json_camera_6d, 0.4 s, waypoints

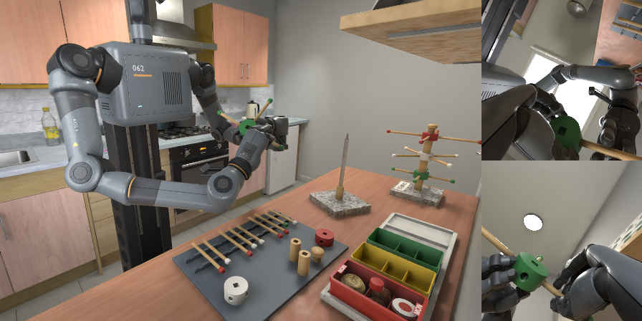R 68 -65 712, 49 -18 85, 28 -89 -35, 9, tips 17 33 124, 25 60 125, 6 59 125, -14 43 56. L 25 -92 750, -13 -1 -99, 96 -27 -12, 46, tips 17 -15 123, 26 -77 125, 6 -77 124, -14 -43 56. Base. Camera 474, 0 -95 -30
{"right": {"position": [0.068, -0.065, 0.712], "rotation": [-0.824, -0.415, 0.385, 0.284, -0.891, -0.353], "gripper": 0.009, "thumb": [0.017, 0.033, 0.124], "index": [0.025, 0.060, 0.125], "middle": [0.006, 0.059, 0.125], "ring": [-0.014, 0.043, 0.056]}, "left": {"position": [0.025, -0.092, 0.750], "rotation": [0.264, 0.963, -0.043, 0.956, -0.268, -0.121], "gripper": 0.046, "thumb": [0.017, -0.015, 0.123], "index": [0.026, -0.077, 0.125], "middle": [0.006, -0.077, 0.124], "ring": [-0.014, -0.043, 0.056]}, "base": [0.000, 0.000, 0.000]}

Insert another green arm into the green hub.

{"right": {"position": [0.068, -0.065, 0.712], "rotation": [-0.824, -0.415, 0.385, 0.284, -0.891, -0.353], "gripper": 0.022, "thumb": [0.017, 0.027, 0.124], "index": [0.026, 0.067, 0.125], "middle": [0.006, 0.066, 0.125], "ring": [-0.013, 0.041, 0.065]}, "left": {"position": [0.025, -0.092, 0.750], "rotation": [0.264, 0.964, -0.043, 0.956, -0.267, -0.122], "gripper": 0.031, "thumb": [0.022, -0.056, 0.111], "index": [0.025, -0.055, 0.120], "middle": [0.005, -0.055, 0.117], "ring": [-0.013, -0.043, 0.056]}, "base": [0.000, 0.000, 0.000]}
